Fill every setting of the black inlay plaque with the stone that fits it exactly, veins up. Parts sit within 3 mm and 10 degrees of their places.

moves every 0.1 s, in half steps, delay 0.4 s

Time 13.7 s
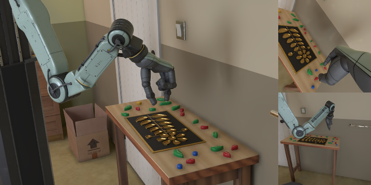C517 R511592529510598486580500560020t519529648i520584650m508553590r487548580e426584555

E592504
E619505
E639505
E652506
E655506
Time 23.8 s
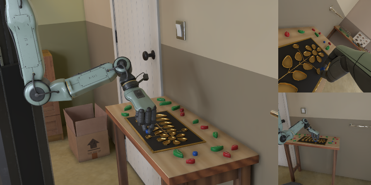C517 R498635568501600500552499415003t520541648i521572650m508553576r486551567e394593578

R502510500
R502516499500498500500
R500520498
R500518500500498500500
R500512500
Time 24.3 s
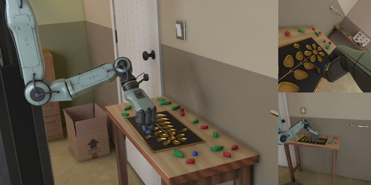C517 R498636569500600500551500414003t520541648i521572650m508553576r486551567e395593578

R500506500
hold
hold
Rt502505499i501495499
R500502500t500502500i500498500
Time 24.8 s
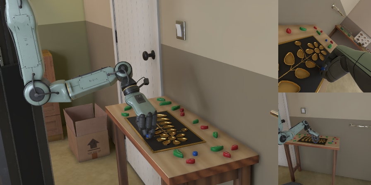C517 R498640569500600500553500415003t520541648i521572650m508553576r486551567e394593578

Rt500499500i500501500
R500500502
R498492501t500499500i500501500
R500480500i500501500
R502466499t500497500i500503500
R506458493500498500500t500496500i499505500m500500502r500499502
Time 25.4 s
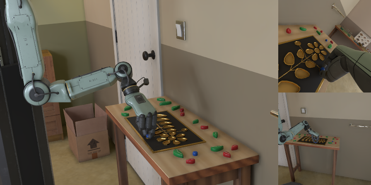C517 R498640569500600500553500415004t520540649i521572650m508553576r486551567e394593578

R519464480500492500500t500496500r500498506
R535474463500488500500t500497500m500500506r500499506
R552488444500482500500m500497507r500499507
R566498427500474500500m500499509r500499506
R577500417500470500500r500499505
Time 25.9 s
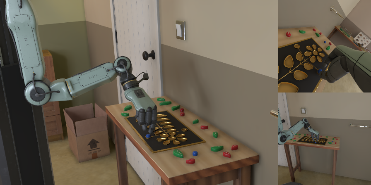C517 R498635569500600500553500415007t520538648i521575650m508553576r486551567e395593578

R582502412498470500500m500502504r500499503
R583508410499470498500m500500503r500500502
R580514414499470498500m499500503
R570516422499472498500
R558518436499476498500
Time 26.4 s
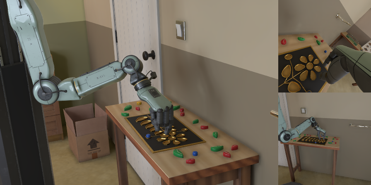C517 R514630552499600501569501428012t519534648i520579650m508552586r487548578e407592577

R539516458499484498500
R522510476500492498500
R511504490
R502500499499500498500
R500502502
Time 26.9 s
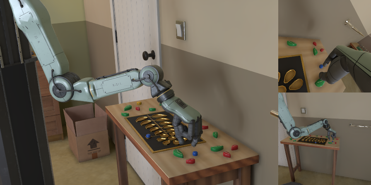C517 R534634530498600500586501449012t519534648i520579650m508552589r487548580e425587567

hold
R500500500500498500500
R500502502500492500500
R501506504500486498500
R503514505500476498500
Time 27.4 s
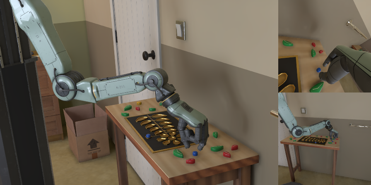C517 R537635526499600500588501452012t519534648i520579650m508552589r487548580e428586565

R505518505500470498500
R503518505500476500500
R501518504500486500500
R501516502500494500500
R500510500
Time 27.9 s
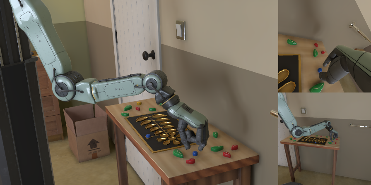C517 R537637527500600500593500463012t519534648i520579650m508552589r487548580e427586565

hold
hold
Rt500503500i500496500
Rt500504500i501494500
Rt500504500i501494500
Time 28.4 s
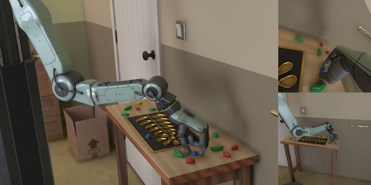C517 R538641528500600500597500475012t519534648i520579650m508552589r487548580e428586564

Rt500504500i501493499
Rt500503500i501493499
Rt500503500
Rt500501499i500498499
Rt501506498i501495498m500500497r500500497
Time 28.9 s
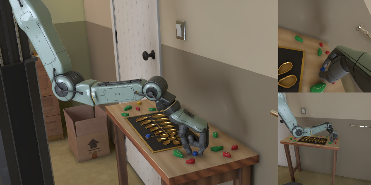C517 R538641528500600500597500474006t520538648i521574651m507552590r487548580e428586564

Rt501507498i501494498m501500496r500500496
hold
R500496500m500500496r500500497
R500486500i501494498m500500496r500500497
R500470500i501493498m500500496r500500497
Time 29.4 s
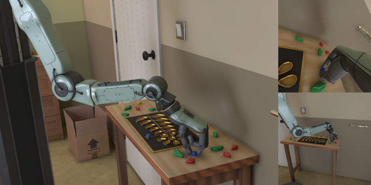C517 R538641528500600500597500474003t520539648i522571650m507552588r487549578e428586564

R500456502m500500496r500501497
R500454516500502500500t501507498m500500496r500501497
R498464534500504500500
R497480559500508500500m500500497r500501497
R497492582500512500500
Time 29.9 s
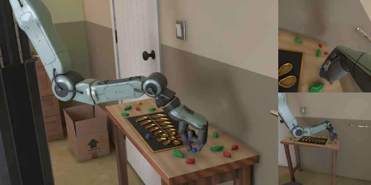C517 R538637528500600500597500474003t520539648i522571650m508552582r487549573e428586564

R496500598500516500500m500501498r500501498
R493502607500518500500m500501498r500501498
R492504611502518500500
R493510609502516500500
R495516601500516502500
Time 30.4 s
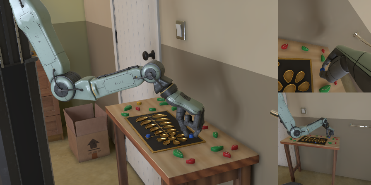C517 R537630543501600500594499467003t520539648i522571650m508553577r487550569e425587569

R496522587501514502500
R497518567502510500500
R497512540
R499506520502502500500
hold
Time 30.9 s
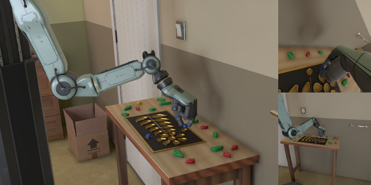C517 R535632570500600499588499453003t520539648i522571650m508554576r486551567e421589579

hold
R500500500
hold
R500502500
R500506498
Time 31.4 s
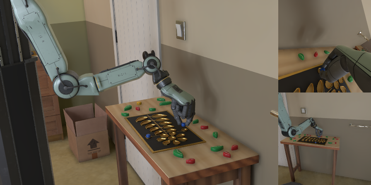C517 R535635581500600500585500448003t520539648i522571650m508554576r486551567e422589582

R503512497
R504518499
R502518499498498500500
R500514500
R500508500
hold
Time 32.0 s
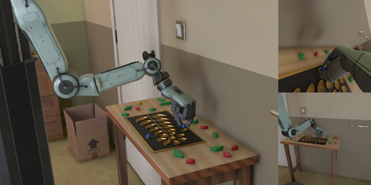C517 R535637581500600501586500448003t520539648i522571650m508554576r486551567e422588581

hold
hold
Rt501503499i500497499
R500502500t500501500i500499500
R498502501t500499500i500501500
R498498501i500501500
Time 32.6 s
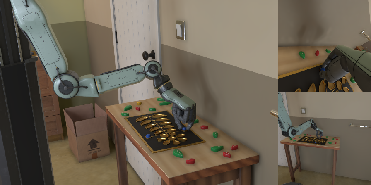C517 R536640580500600500586500449003t520539648i522571650m508554576r486551567e422589581

R498492501t500499500i500501500
R498480501t500499500i500501500
R500466502t500495500i499505500m500500501r500500501
R501458506502500499500i499507500m500500502r500498506
R502462525504498499500m500499509
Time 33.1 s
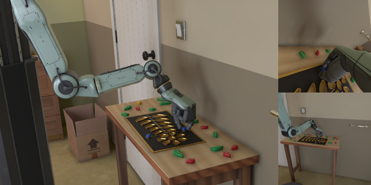C517 R535640581500600500586500449006t520538648i522572650m508554576r486551567e422589581

R503474548504494499500m500499506r500499506
R503488575507490496500m500497506r500499507
R504500596510488494500m500498505
R504508606512486494500m500499504r500499504
R505512610514486495500r500500502
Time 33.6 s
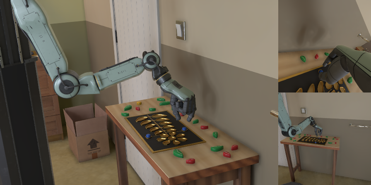C517 R535631585501600502587500450013t519533648i521579650m508553581r487549573e422588582

R505516600514488495500m500501502
R503520583511490496500
R501516556507494497500m500501502
R501508531504496499500
R501504513m499501501
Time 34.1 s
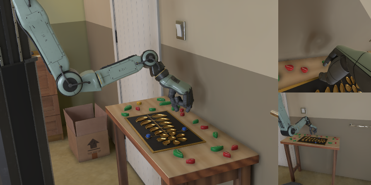C517 R537632613505599511592500461013t520533648i521580650m508551587r487548579e423588587

hold
hold
hold
R501506502
R503512507500498498500
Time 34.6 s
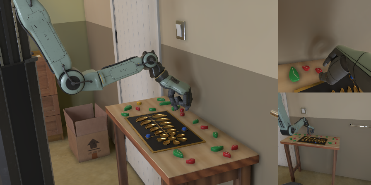C517 R537635624506599516594500465014t520533648i521579650m508552589r487548580e424587590

R504520509
R504526509
R503522505
R501516502
R500508500
hold
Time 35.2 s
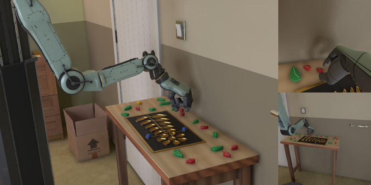C517 R538638625506598516594500466014t520533648i521580650m508552589r487548580e424587590

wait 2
Rt500502500i500497500
Rt500504500i500495500
hold
Rt500504500i500495500
Rt500503500i501495500
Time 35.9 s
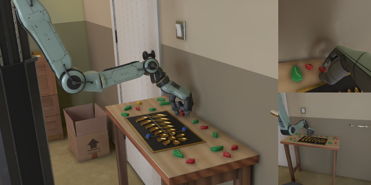C517 R538641626507598516594499466014t520533648i521580650m508552589r487548580e425587591

Rt500503500i501495500
Rt500499500i500499500
Rt500503499i500496498m500500499r500500499
Rt501507498i501493497m501500496r500500496
hold
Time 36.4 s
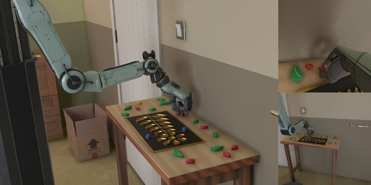C517 R538641626507598516594499466006t520537648i521573650m507552589r487548580e425587591

R500494500m500500496r500500496
R500484500i500495499m500500496r500500497
R499472498500498500500m500500496r500500497
R499458496m500500496r500500497
R498454483500496500500t501507498m500500496r500501497
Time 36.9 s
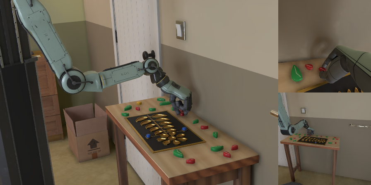C517 R538641626507598516594499466005t520538648i522570649m508552586r487549576e425587591

R495464462500490500500
R487480433501484502500i501494498m500500496r500501497
R483492406502476500500
R481500387500472500500
R479500380500470500500m500502498r500501498
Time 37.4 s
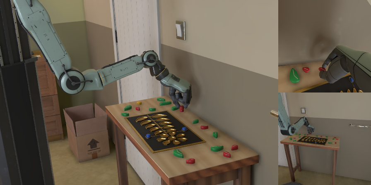C517 R538632623506598517595499469004t520538648i521571650m508553580r487549571e424587590

R479500380500470500500
R477502378500470500500
R478504376500468500500
R478510376498468501500
R480516382498470501500
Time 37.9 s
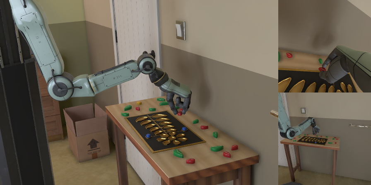C517 R533630598502598518599500490005t520538648i521571650m508553576r487550569e417590580

R483520397500474500500
R486518419500478500500
R490512446498486501500
R494506472498494501500
R498504491
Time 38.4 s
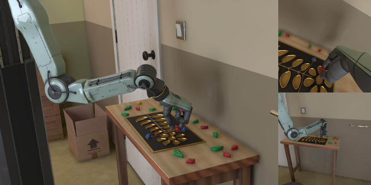C517 R526633562496598518598500522005t520538648i521571650m508555575r487551567e419589569

hold
R500500500
hold
R500502500
R502504500
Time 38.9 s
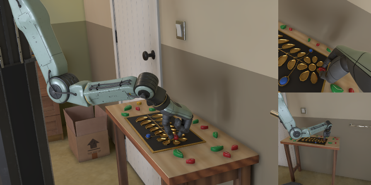C517 R524635551494598518595500530005t520538648i521571650m508555575r487551567e423587564

R502510500
R502518500
R500520500500502500500
R500514500
R500510500
hold
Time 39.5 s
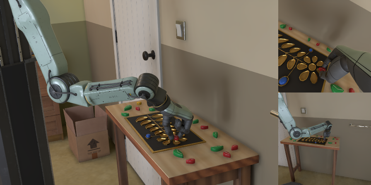C517 R525636551494598517595500530005t520538648i521571650m508555575r487551567e423587564

hold
Ri501495499r500501500
R500502500t500503500i500498500
R498502500t500499500i499500500r500499500
R496498499i500500499r500499500
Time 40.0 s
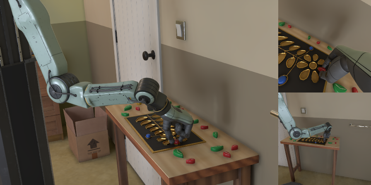C517 R525640551494598517596500530005t520538648i521571650m508555575r487551567e423587564

R498490500t500499500i500501500
R500480500t500499500i500501500
R500466498t500498500i500502500m500500501r500500501
R499458494498498500500t500499500i500504500m500500502r500499506
R499464479494494499500i499504500m500499505r500497507
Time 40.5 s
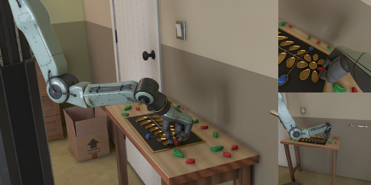C517 R524640551495598517596500530007t520537648i521572650m508555575r487550568e422587564

R498476465492492498500m500499507r500498508
R498494446489488495500m500496508r500499506
R499510436485486494500m500499508r500501505
R497518436485486494500m500500506
R497518442487488495500
